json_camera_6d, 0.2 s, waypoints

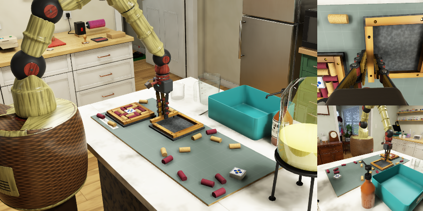R 26 39 1847, 4 91 40, 59 30 -75, 17. Base. Camera 832, -5 -92 -40
{"arm": {"position": [0.026, 0.039, 1.847], "rotation": [0.808, -0.270, 0.523, 0.587, 0.304, -0.750], "gripper": 0.017}, "base": [0.000, 0.000, 0.000]}

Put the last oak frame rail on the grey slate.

{"arm": {"position": [0.027, 0.043, 1.849], "rotation": [0.808, -0.271, 0.524, 0.588, 0.303, -0.750], "gripper": 0.013}, "base": [0.000, 0.000, 0.000]}
